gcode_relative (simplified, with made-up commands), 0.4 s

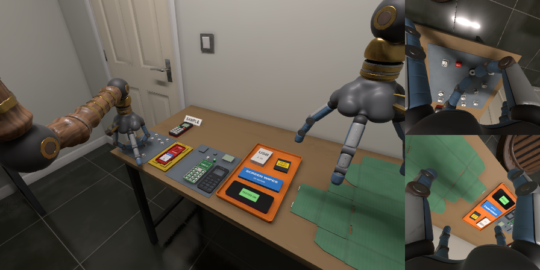R 623 -267 1045, 0 0 -100, 0 100 0, 195, tips 0 -110 179, 109 0 179, 0 109 179, -109 0 179. L 493 494 820, 0 0 -100, -89 45 0, 18, tips 0 20 162, 141 0 162, 0 -18 162, -143 0 160. Base. Camera 105 -255 1358, 64 55 -53, 63 -78 -5

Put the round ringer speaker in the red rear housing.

T2 G91 G1 X0.2 Y0.1 Z-12.7 A0.0 B0.0 C0.0 S19.1
T2 M100 (index) -1.4 0.0 1.4
T2 M100 (middle) 0.0 -0.6 1.4
